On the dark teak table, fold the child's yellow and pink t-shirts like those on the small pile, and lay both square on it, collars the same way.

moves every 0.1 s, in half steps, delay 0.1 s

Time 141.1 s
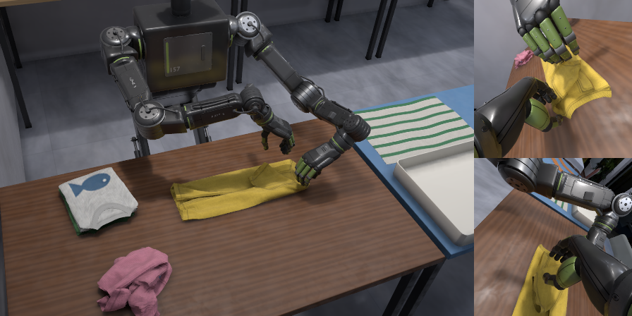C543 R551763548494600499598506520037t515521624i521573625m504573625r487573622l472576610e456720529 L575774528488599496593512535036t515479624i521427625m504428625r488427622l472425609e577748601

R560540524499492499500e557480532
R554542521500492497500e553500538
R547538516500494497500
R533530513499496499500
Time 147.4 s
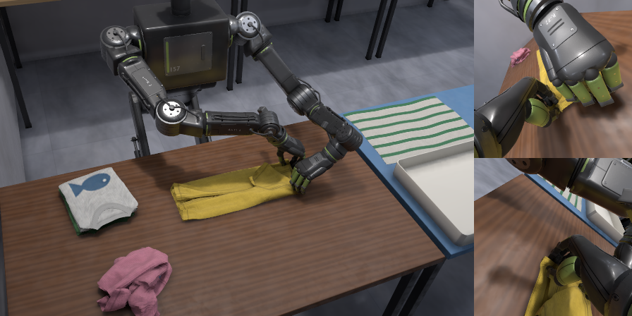C543 R562784552495600498596505527013t516537622i521564625m504565624r487563622l472565610e466727537 L571783527488599496593512535008t515462622i521441624m504438624r488441622l472438609e575751601

Li500503500m500502500r500502500l501502500
Rt500503500i500497500m500498500l500498500 Lt500496499m500502500
Rt500504499i500497500m500498500r500498500l500498500 Lr500502500l500502500
Rm500498500l500498500 Lt500496499i500502499m500502500
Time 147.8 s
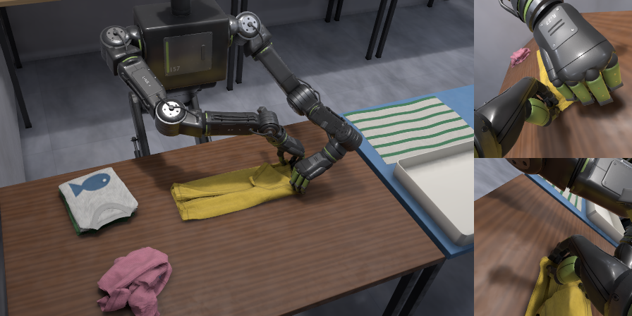C543 R561784552495600498596505527006t516540622i521560625m504561624r487559622l472561610e466727537 L571782527488599496593512535003t516460622i521444624m504440624r488444622l472442609e574752601

Rt500504499i500496499m500498500r500497500l501497500 Li500503499m500503500r500502500l500502500
Rm500498500 Lt500496499
Rt500503499
Rt500504499i500497499m500498499r500499500l500499500
Rr500499500 Lt500496499r500501500l500501500
Li500503499
Rm500499500l500499500 Lm500503499
Ri500497499
hold
Rr500499500 Lt500496499
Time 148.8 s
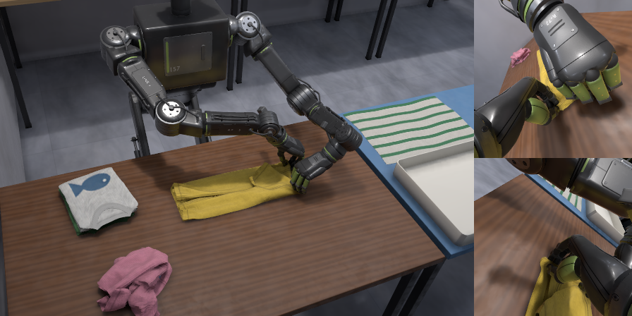C543 R561784552495600498596505527002t516541622i521559624m504559624r487556622l472558610e466727537 L571782527488599496593513535001t516459622i521444624m504442624r488446622l472444609e574752601

hold
R496494501i500497500 L499494501r500501500
R496486501 L499486501l500501500
R493474501500498500500t500504499m500498500 L496476498i500504499
R490466501i499496499r500499499l500499500e495478488 L493466498
R487462498501498499500t500504499 L490460498t500496498m500501500
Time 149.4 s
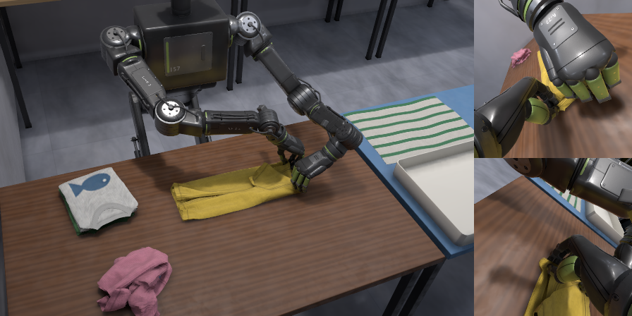C543 R561781552495600498596505528001t516542622i521558625m504558624r487556622l472558610e465726536 L571780526488599496593512535000t516458622i521444624m504444624r488447622l472445609e575751601

R485458498t500505499m500498500r500498500l500498500 L489458497500500497500
R483458496500500497500i500496499m500498499 L485458495
R482458495500500497500 L482458495500500497500e508484490
R480462496500500497500t500506498i500495499m500497499r500499500 L479462495503500497500e513478494
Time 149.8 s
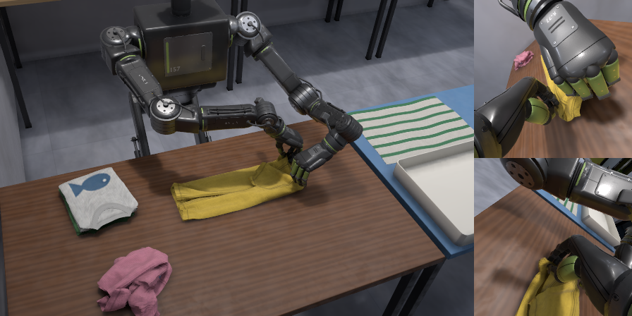C543 R558772551496600499596504528001t516542623i521558625m504557625r487554622l472556610e461721532 L568771525490599496593511535000t515456621i521446624m504445624r488447622l472445609e576748599

R480466496l500499500 L482466495t500504503i500501501m500502501r500505500l500505500e510480493
R485474498501500499500r500499500 L485474495r500502500l500502500
R489480497i500494498 L487482498499500499500t500503503i500502501m500503501
R493488498t500507498r500499500l500499500 L492490500t500498501i500504500m500504500
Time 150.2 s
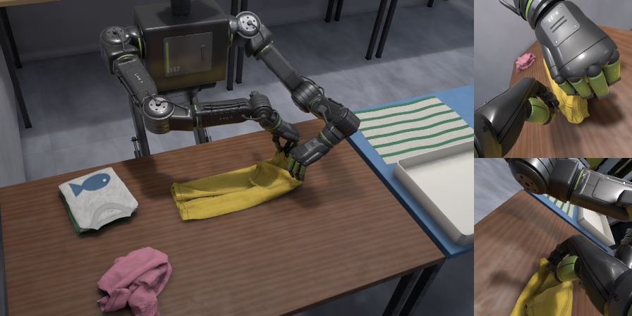C543 R555766550498600499596502528000t516542623i521557625m504557625r487553622l472555610e458718529 L565764524491600497593509535000t515460624i521446625m504446625r488450622l472448609e577745598

Lt500499500i499500500m500499500
Rm501497499 Lt500494498i499503499m500501500
Lt501489496i499506498m500502499
Rr500499500 Lt501488496i500507498m500504499
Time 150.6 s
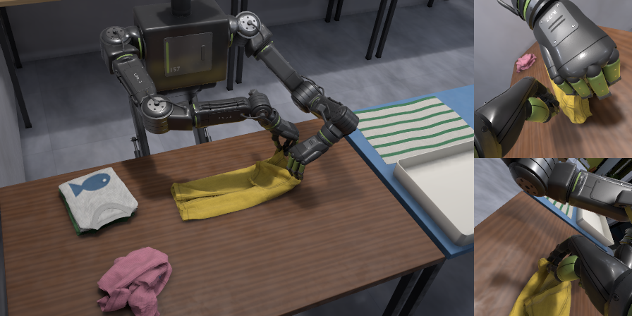C543 R555765550498600499596502528000t516542623i521557625m504557625r487552622l472554610e458718529 L564764524491600497593509535000t515457624i520447625m504448625r488449622l472447609e577745598

L500498503t501491497i500506498m500502499l500499500
L505498506500500503500t501498499i500501499m500498500r500497500l500497500
L511498509497500506500t501511501i500491500m500491501r500492499l500491500
L516498512497500508500t500514501i500487501m500491500r500487500l500488500
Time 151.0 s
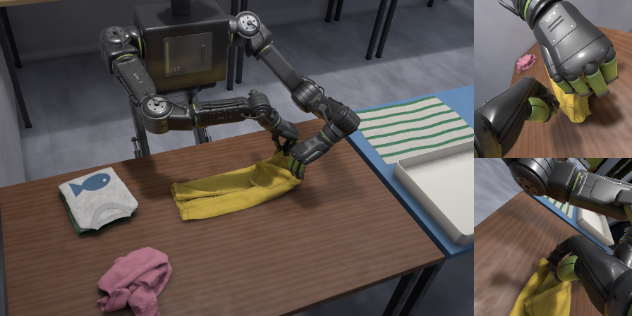C543 R554765550498600499596502528000t516542623i521557625m505557625r487552622l472554610e458718529 L566764525489599496593512535000t515458624i521446625m504446625r488446621l472444609e578745599

L521500514495500510500t500513501i500489500m500489501r500489500l500493500
L521502514494500511500t500515500i500486500m500485500r500486500l500486500
L518506514495500513500t500508500i500493499m500490500r500492500l500491500
L511506512495500513500t500514500i500487500m500485500r500486500l500484500
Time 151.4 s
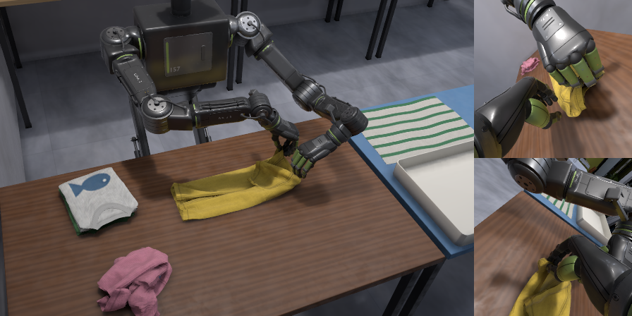C543 R555765550498600499596502528000t516542623i521557625m505557625r487552622l472554610e458718529 L570765527481598492592521535030t515475624i521430625m504430625r488430621l472429609e579746602

L505508509497500511500i500491500l501490500
L501514507497500508500t500508500r500492500l500492500
L498520507498500507500
L498522507498500507500l500499500
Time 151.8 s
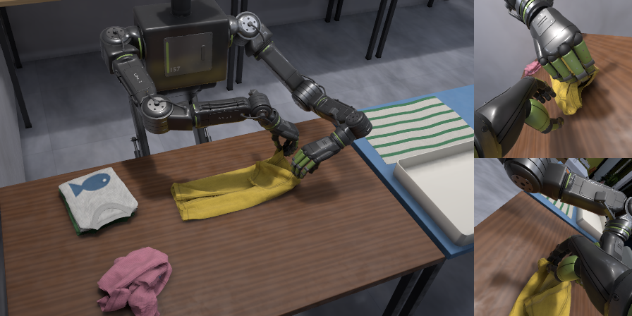C543 R554765550498600499596502528000t516542623i521557625m505557625r487552622l472554610e458718529 L571768529474596490590528534049t515485625i521421625m504421625r488421621l472419609e579748603

L498524507498500507500
L497524506497500506500
L496522504
L494522503499500501500
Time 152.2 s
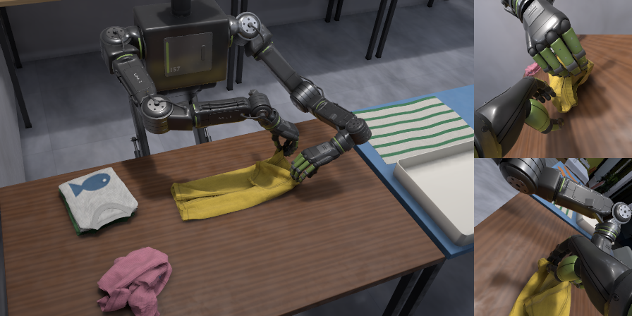C543 R555765550498600499596502528000t516542623i521557625m505557625r487552622l472554610e458718529 L571774530470595488588533533050t515486624i521421625m504420625r488420621l472418609e577751605

L493520501
L492518500499500501500
L493514501
L493510501
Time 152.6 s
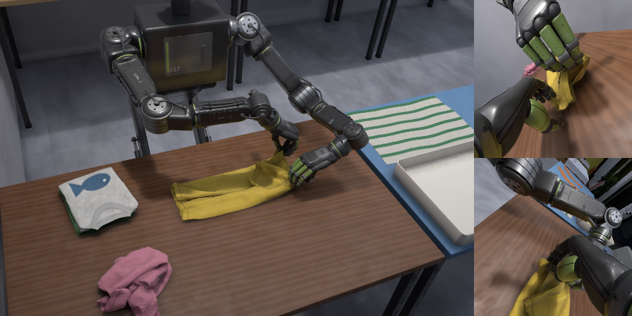C543 R554765550498600499596502528000t516542623i521557625m505557625r487552622l472554610e458718529 L570779530468594488588534533050t515486624i521421625m504420625r488420621l472418609e576753606

L494504500500500500500
hold
hold
L499498501500500500500
hold
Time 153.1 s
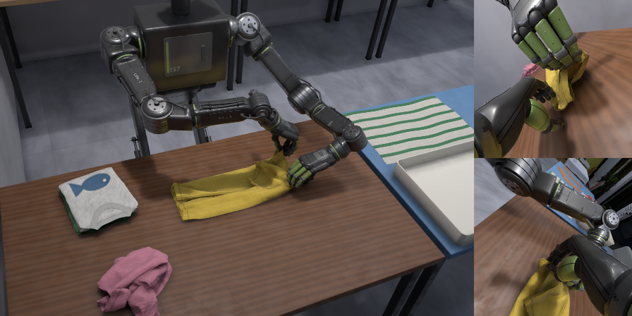C543 R554765550498600499596502528000t516542623i521557625m505557625r487552622l472554610e458718529 L569780529468594488588534533050t515486624i521421625m504420625r488420621l472418609e576753606

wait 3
L496496501
hold
hold
L497496500
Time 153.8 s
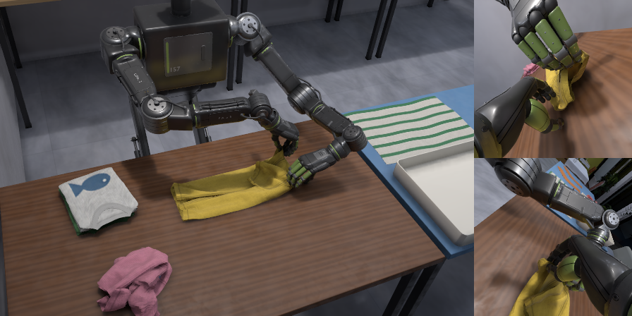C543 R555765550498600499596502528000t516542623i521557625m505557625r487552622l472554610e458718529 L569779529468594488588534533050t515486624i521421625m504420625r488420621l472418609e576753606

hold
Lt500499500m500501500r500505500l500505500
L496500501t500495500i500503500m500502500r500506500l500506500
L493502501i500505500m500505500r500504500l500503500
L490502501t500495500i500505500m500505500r500503500l500503500
L490500501t500496500i500505500m500505500r500505500l500504500
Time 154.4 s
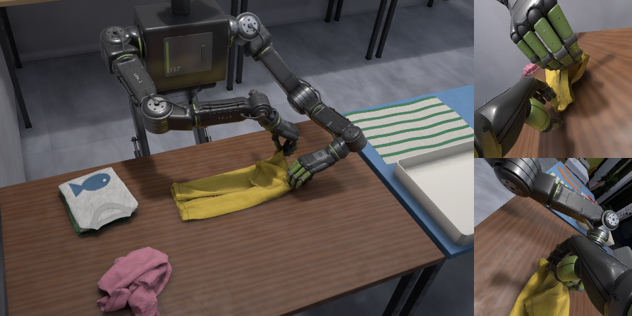C543 R555765550498600499596502528000t516542623i521557625m505557625r487552622l472554610e458718529 L568780529468594488588534533041t515481625i521425626m504425625r488425621l472423609e575754606

L490498501t500496500i500505500m500505500
L492498500t500496500i500505500m500505500r500505500l500504500
L492500500t500496500i500505500m500505500r500505500l500505500
L490500501t500490500i500505500m500505500r500505500l500505500
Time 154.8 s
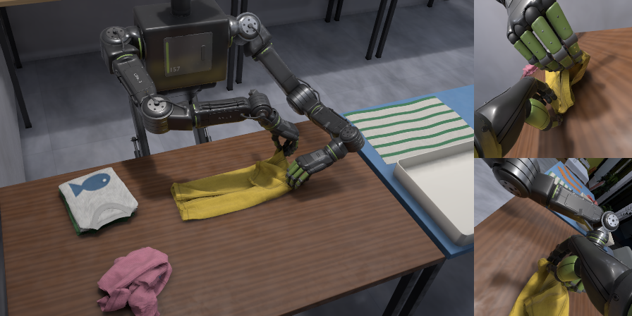C543 R554765550498600499596502528000t516542623i521557625m505557625r487552622l472554610e458718529 L567780529468594488588534533031t515477625i521431626m504431625r488432621l472429609e575754606

L491500502t500495500i500505500m500505500r500505500l500505500
L491500502t500491500i500506500m500505500r500505500l500506500
L492500500t500495500i500506500m500505500r500505500l500506500
L492498500t500495500i500506500m500505500r500505500l500506500
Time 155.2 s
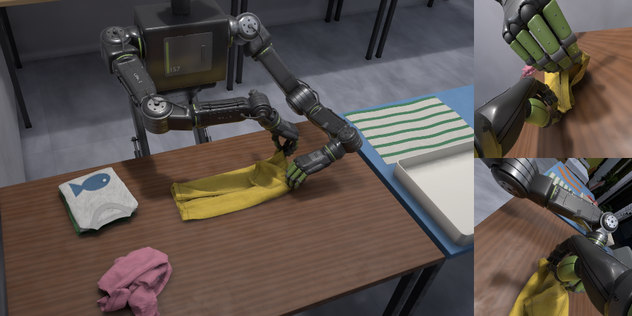C543 R554765550498600499596502528000t516542623i521557625m505557625r487552622l472554610e458718529 L565781529468594488588534533017t515469625i521437626m504436625r488437622l472435609e574755606

L492498500t500495500i500506500m500505500r500505500l500506500
L490500501t500495500i500506500m500506500r500505500l501506500
Lt500494500i500507500m500506500r500505500l501506500
Lt500494500i500507500m500506500r500505500l500506500
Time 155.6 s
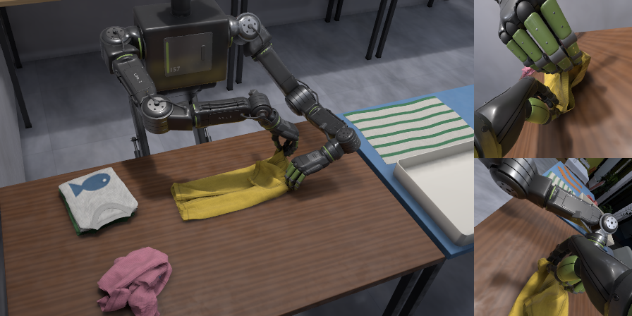C543 R554765550498600499596502528000t516542623i521557625m505557625r487552622l472554610e458718529 L564781529468594488588534533004t515463625i521444626m504443626r488444622l473443610e574756607

Lt500494500i500508499m500506500r500505500l500506500
Lt500491499i500509498m500506500r500505500l500506500
Lt500495499m500507499r500505500
Lt500491497m500503498r500504500
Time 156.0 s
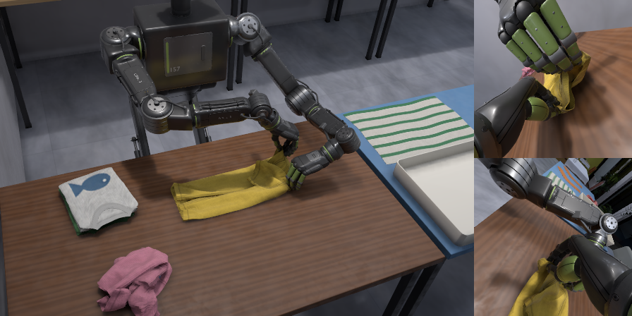C543 R554765550498600499596502528000t516542623i521557625m505557625r487552622l472554610e458718529 L564781529468594488588534533001t515463626i522447627m504448627r488450622l472450610e574756607

Lt500486496i498509497m501504497
Lt501481494i498511496m501504497
Lt501481494i498512496
hold
L497496500
L497492500
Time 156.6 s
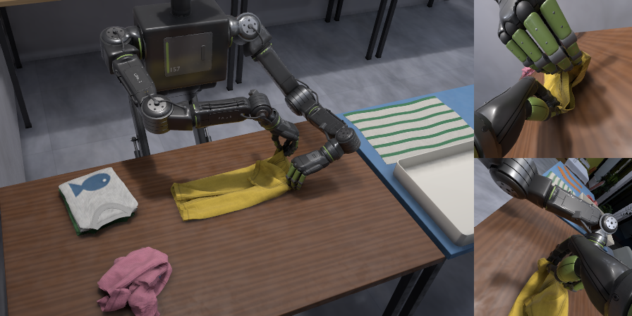C543 R554765550498600499596502528000t516542623i521557625m505557625r487552622l472554610e458718529 L564781529468594488588534533000t515463626i522448626m504448626r488453622l472451610e574756607

L499488499500500497500
L497480497502500496500
L496474496503500494500
L497470494502500493500
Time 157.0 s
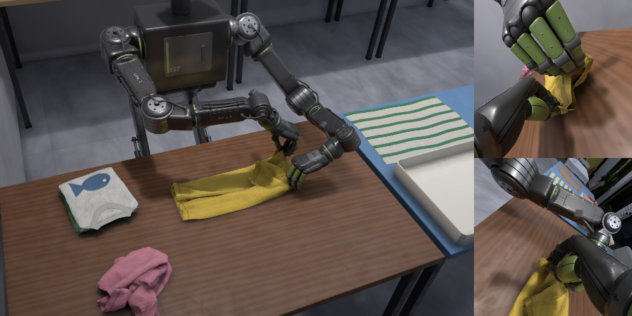C543 R555765550498600499596502528000t516542623i521557625m505557625r487552622l472554610e458718529 L564779528469595488588533533000t515463626i522448626m504448626r488453622l472451610e574755606

L497468494503500492500
L497466494505500490500
L498466491503500489500
L498466491503500489500
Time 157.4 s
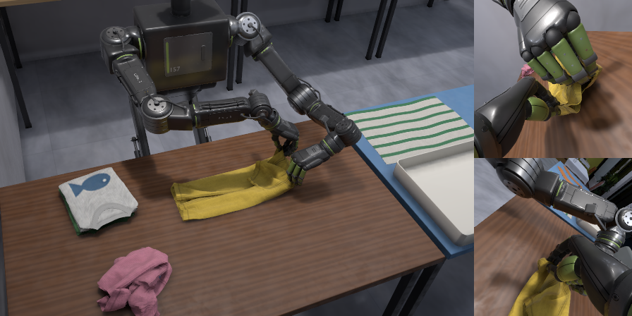C543 R554765550498600499596502528000t516542623i521557625m505557625r487552622l472554610e458718529 L564772527476597491590525534000t515463626i522448626m504448626r488453622l472451610e576751602

L496468493503500489500
L496470493503500489500
L496472493503500492500
L497478494502500493500
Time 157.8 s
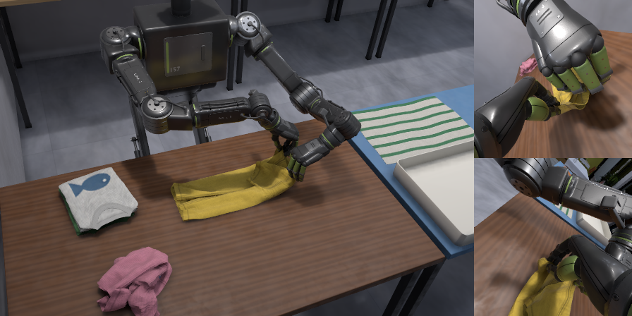C543 R554765550498600499596502528000t516542623i521557625m505557625r487552622l472554610e458718529 L564767525483598493592518535000t515463626i521448626m504448626r488453622l472451610e577748600

L496484496502500496500
hold
hold
hold
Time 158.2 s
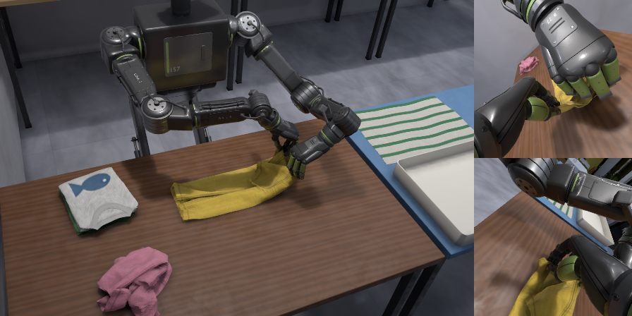C543 R555765550498600499596502528000t516542623i521557625m505557625r487552622l472554610e458718529 L564764524487599495593514535000t515463626i521448626m504448626r488453622l472451610e577746598

hold
hold
R494490500 L494490497500500497500
R487482498500500497500e488480490 L490482492
R480472496500500494500e482470484 L484472488500500497500
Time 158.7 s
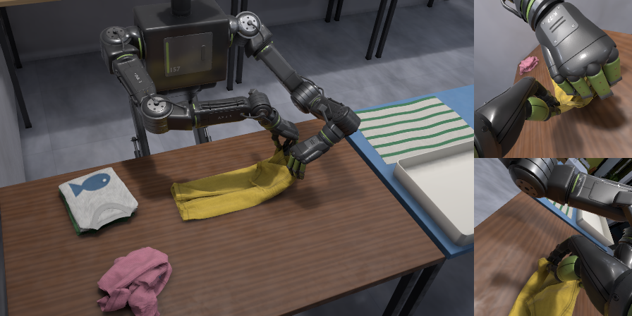C543 R554764550498600499596502528000t516542623i521557625m505557625r487552622l472554610e457716528 L563762523488599495593513535000t515463626i521448626m504448626r488453622l472451610e577745597

R475466493502500493500e473478482 L477466486
R471462492503500494500e468486483 L471460483502500496500e501474477
R466460490503498494500e464488481 L468460483e507468480
R464458490502498493500 L465458486502500496500e502472479
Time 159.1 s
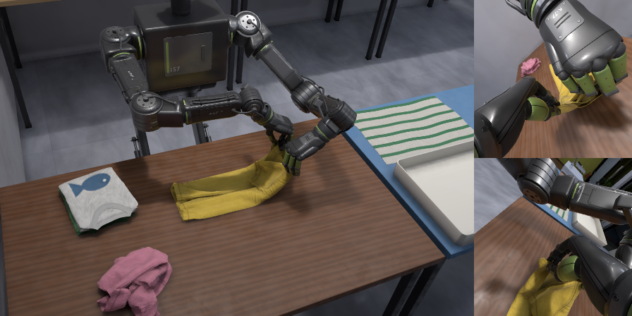C543 R548756547503600501596497529000t516542623i521557625m505557625r487552622l472554610e449712524 L558754519490599496593511535000t515463626i521448626m504448626r488453622l472451610e577740592

R462458488502500493500 L462460488502500496500
R459460488502500493500 L459458488502500496500
R458462487502500493500 L458460487500500497500
R455464487502500493500 L458462487500500497500
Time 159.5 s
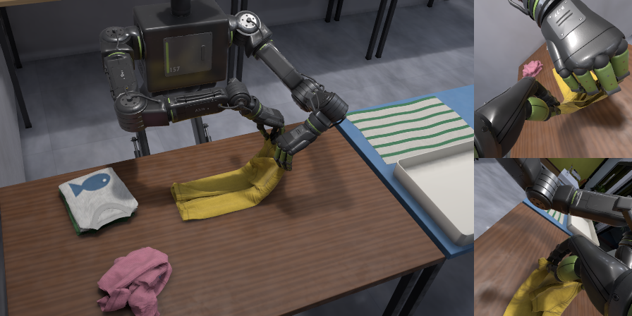C543 R540748545509600502595491529000t516542623i521557625m505557625r487552622l472554610e439710520 L550746516493600497593508535000t515463626i521448626m504448626r488453622l472451610e575736587

R455466487503500494500e455504489 L457466485502500496500e490476474
R454470485503500494500e454508491 L455470487502500496500e495470477
R454474485502500493500 L454474485502500496500e490476477
R451476485502500493500 L453474484502500496500
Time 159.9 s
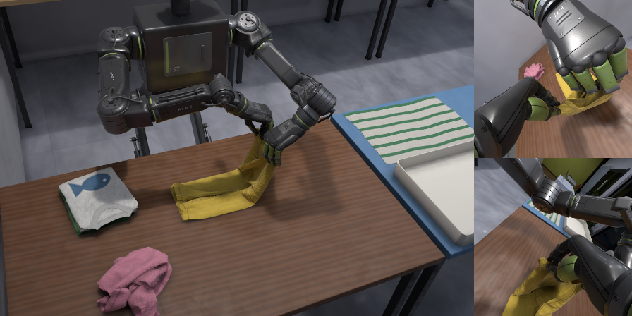C543 R531742541514599504595486528000t516542623i521557625m505557625r487552622l472554610e428711518 L541740513496600499593504535000t515463626i521448626m504448626r488453622l472451610e573731582

R447478483502500493500 L448476482502500496500
R448480482502500493500 L447480483500500494500
R448484482502500493500 L448486485
R450494484502500493500 L450492484500500497500
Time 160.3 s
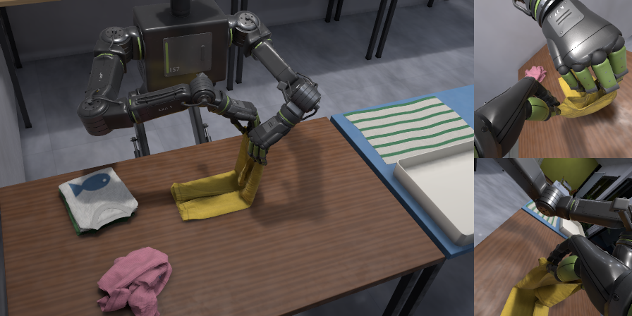C543 R521738537518598505594481528000t516542623i521557625m505557625r487552622l472554610e419712517 L531736509499600500593501536000t515463626i521448626m504448626r488453622l472451610e569728577

R450502484502500493500 L451500482502500496500
R450510484503500494500 L450508484502500496500
R450514484503500494500 L451514485502500496500
R453520484502498493500 L453520484502500496500e480490483
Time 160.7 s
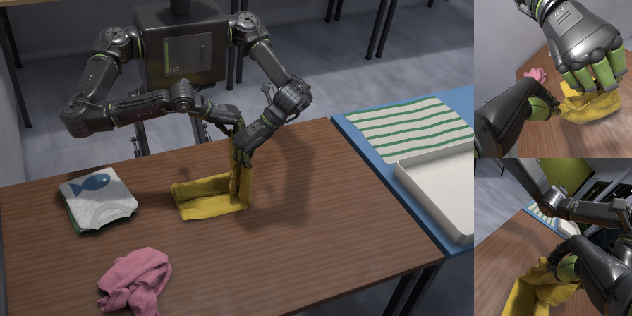C543 R511739533523597507593476527000t516542623i521557625m505557625r487552622l472554610e406716519 L521737505502600501594498535000t515463626i521448626m504448626r488453622l472451610e562727571

R453524484502500493500 L453522484499500496500e485488487
R457524485502500493500 L455522487500500497500e479496486
R458526487500500494500 L459526488500500497500e474504486
R460528485502500496500 L461528487500500497500
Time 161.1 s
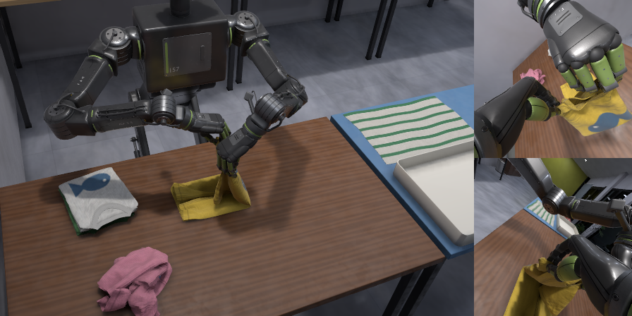C543 R501745530529595508591470527000t516542623i521557625m505557625r487552622l472554610e393721523 L511743501505600502593495535000t515463626i521448626m504448626r488453622l472451610e558726568

R461532487502500496500 L462530488500500497500
R464536487502500496500 L462534488500500497500
R465536488502500496500e464514522 L464536490500500497500
R465538488500500494500e465512524 L466538490500500497500
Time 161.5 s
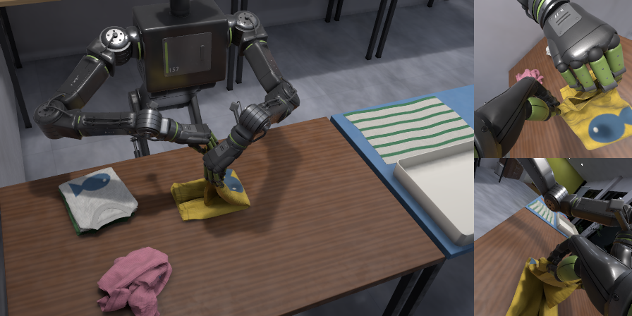C543 R492752526532594510590466527000t516542623i521557625m505557625r487552622l472554610e384726528 L502750498508600503593492535000t515463626i521448626m504448626r488453622l472451610e552727566

R466538490500500494500 L466538490500500497500
R468538489502500496500 L466538490500500497500
R468538489502500496500 L466538490
R468538489 L468538489501500499500
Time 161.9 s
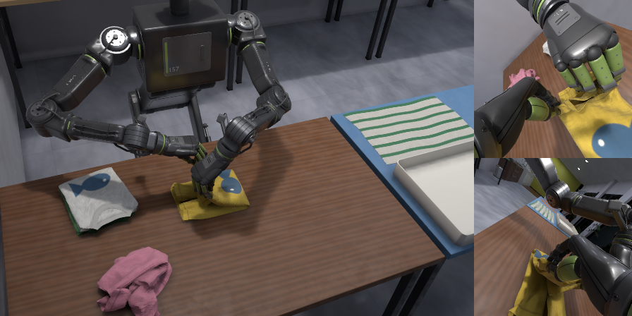C543 R484762523536592511589462527000t516542623i521557625m505557625r487552622l472554610e375730535 L494760495510599503593490535000t515463626i521448626m504448626r488453622l472451610e543730563

R471538489500500497500 L471538492e475498490
R472536490500500497500 L473534492499500499500e485492492
R476532492500500497500 L475530493e485492492
R482524495 L482524495e486494494
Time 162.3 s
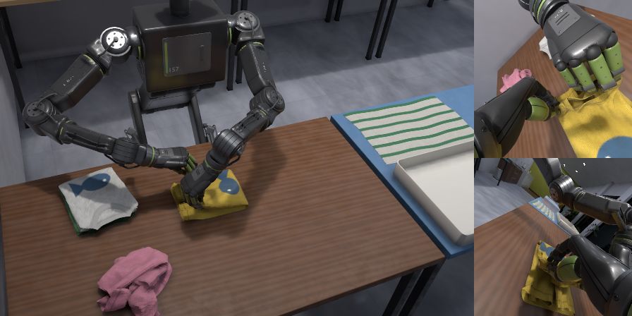C543 R477770521539591511588460526000t516542623i521557625m505557625r487552622l472554610e371732539 L487769492511599504593488535000t515463626i521448626m504448626r488453622l472451610e539729562

R487516498 L490516498500500500500e490494495
R494508500500500500500 L496506501
hold
hold
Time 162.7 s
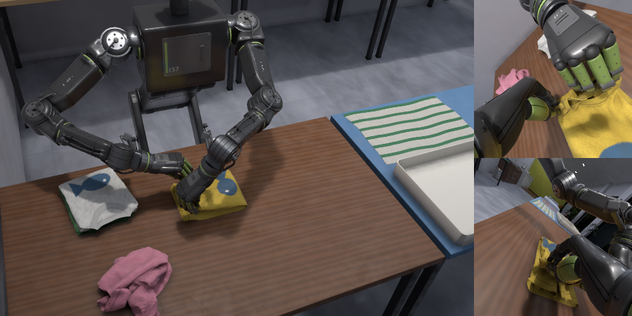C543 R475773520539591512587459526000t516542623i521557625m505557625r487552622l472554610e370733540 L486771492511599504593488535000t515463626i521448626m504448626r488453622l472451610e538729561

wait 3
R506496503 L503498503
hold
L503498503
L503496503
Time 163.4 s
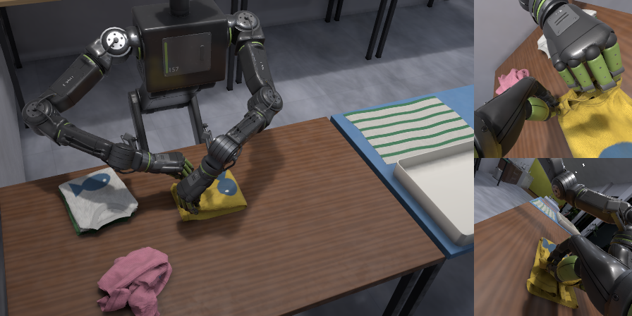C543 R476773520539591512587459526000t516542623i521557625m505557625r487552622l472554610e371733540 L486771492511599504593488535000t515463626i521448626m504448626r488453622l472451610e538729561

hold
hold
hold
R499506501 L497506500
R494512500501500499500 L494514500500500497500e490494495
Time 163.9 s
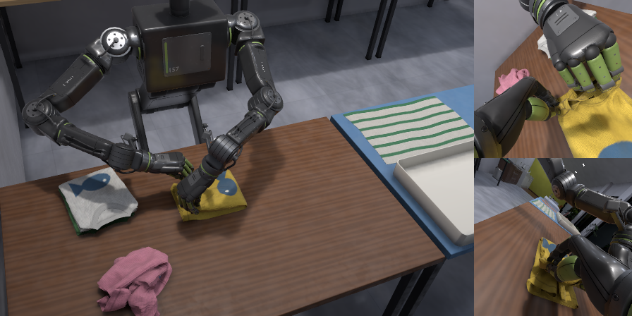C543 R476773520539591512587459526000t516542623i521557625m505557625r487552622l472554610e371734540 L486772492511599504593488535000t515463626i521448626m504448626r488453622l472451610e538729561

R492516500 L492518500e490492495
R492516500499500499500 L493516498e490494495
R493514501499500499500 L493516498e487496495
R494512500 L493516498e487496495
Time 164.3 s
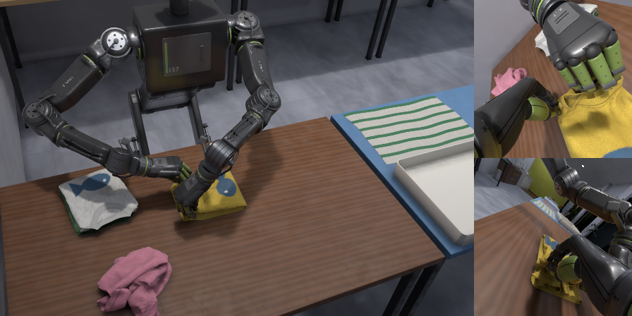C543 R474777520540591512587458526000t516542623i521557625m505557625r487552622l472554610e370735541 L484776491513599505593487535000t515463626i521448626m504448626r488453622l472451610e537728561

R497508500 L496508501500500500500
hold
hold
hold
R500496503 L499498501
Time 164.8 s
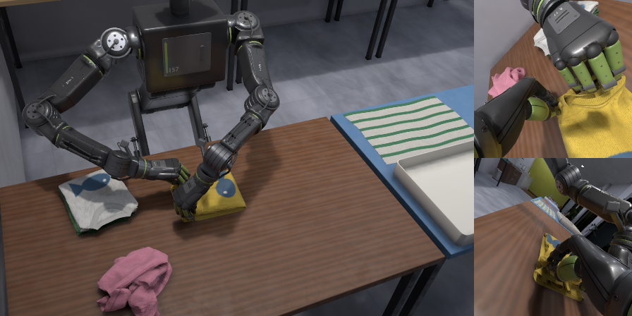C543 R473779520540591512587458526000t516542623i521557625m505557625r487552622l472554610e370736542 L484777491513599505593486535000t515463626i521448626m504448626r488453622l472451610e535727560

R499498501t500503499i500497499m500499499r500503500l500502500 Lt501486495i499507497m500503498r500498500l500498500
R494498500t499494501i500503500m500504500r500508500l501506500 L496498501t500499498i500495500m500494499r499489501l498487501e495488494
R494498500t499490501i500505500m499505500r500511500l500508500 L494498500i500497499m500497499r500492500l500493500e493484493
R493498498t499483501i500512500m499511500r500515500l500510500 L493496498t500511498i500483499m500484499r500484500l499484500e489488494
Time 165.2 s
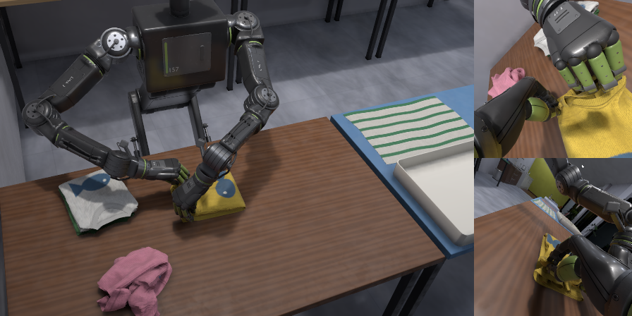C543 R473778519540591512587458526002t516541623i521558625m504558625r487554622l472556610e369735542 L483777491513599505593486535001t515464626i521448626m504447626r487450622l472448610e535726560

R492498500t500487500i500509500r501509500l500507500 L492498500t500514498i499481498m500487500l501488499e490488495
R494498500t500493500m500506500r500506500l500508500 Li499483498l501490499
R496498501l500506500 L496498501t500505500i500495500r500494500l501494499
R499498501500500503500 Lt500500501i500502501
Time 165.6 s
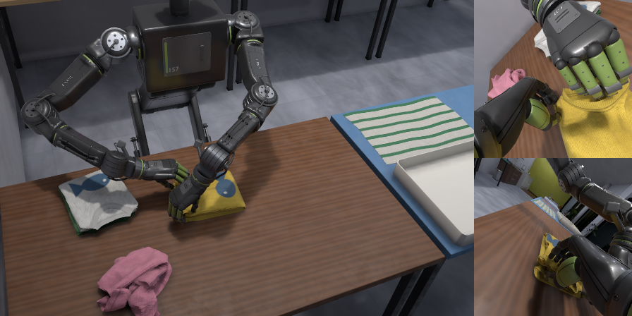C543 R471778519540591512587458526028t515525624i521568625m504568625r488568622l473566610e369735542 L481777490513599505593486535029t515475624i521430625m504432625r487435622l472432609e534724559

R499498501498500507500t500499500i500501500r500501500l500503500 L497496503499498501500t500497501i500498501r500501500l500501500e500494497
R496496501497500511500 L494496503498496504500t500499500i500502500r500499500l500499500e506488497
R493496498495500515500m500501500r500501500 L491496502497496506500i500501500m500499500r500498500e506492497
R489496497495500518500 L489496502498496507500e503498500
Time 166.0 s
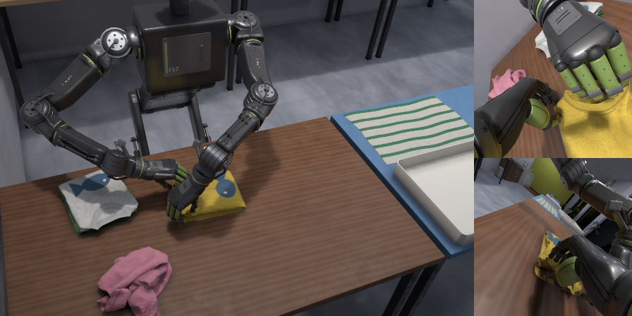C543 R470778518536593511589462527029t515525624i521569625m504568625r487569622l472571610e368733542 L480777490511599504592488536029t515475624i521429625m504432625r487433622l472430609e534723559

R485496498493500520500 L486494502497496508500e503500500
R478496493492500521500 L483492499497494508500e501498501
R473496492492500521500 L480492502495492510500t500501500l500499500e506500500
R475494493495500521500 L480488502495492510500e508502503
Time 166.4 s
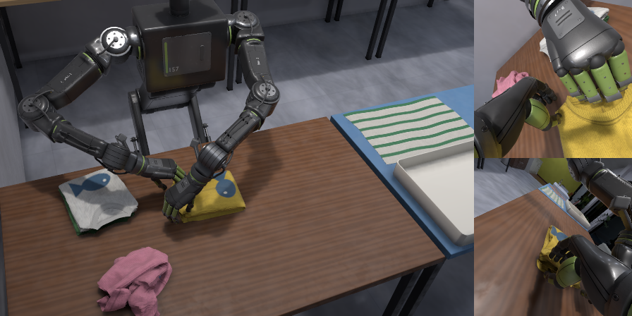C543 R466778517522597506593477528030t515525624i521569625m504569625r487570622l472572610e368729540 L477777489506600503592494540029t515475624i521431625m504431625r487430622l472429609e536722559

R480492496495500518500t500498500i500502500m500502500r500502500l500502500 L487484501495492510500t500502500i500498500m500498500r500498500l500498500e511502503
R493486498497500514500 L494478503497494508500e513496502
R500478503497500511500t500497500i500503500m500503500r500503500l500503500 L501474504497498506500t500503500i500497500m500497500r500497500l500497500e515490502
R505466506497500508500 L507466505497500506500e517486501
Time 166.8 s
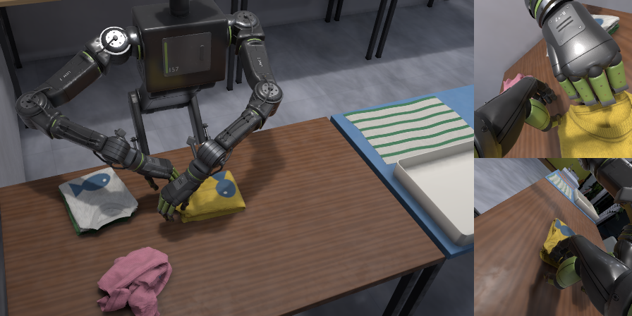C543 R461776515508600503595492529033t515523624i521571625m504571625r487571622l472573610e369725538 L473773489498600499589502545033t515477624i521429625m504429625r487428622l472427609e539721560

R508458506498500507500t500497500i500503500m500503500r500503500l500503500 L511462506t500503500i500497500m500497500r500498500l500497500e520484504
R511452506498500507500m500502500 L515458508498500504500m500498500e522484504
R512452508498500507500t500498500 L517460509498500504500r500499500e525482504
R511460506497500506500 L517466506498500504500
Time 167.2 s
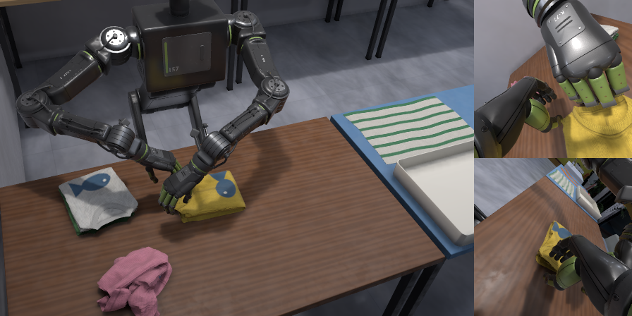C543 R462769515503600501596497529038t515521624i521573625m504574625r487574622l472576610e370723536 L475766490496600498589505545038t514480624i521426625m504426625r487426622l472424609e543718560

R508472506 L512476508
R506484503 L507486505499500501500
R503494503501500501500 L503494503
hold
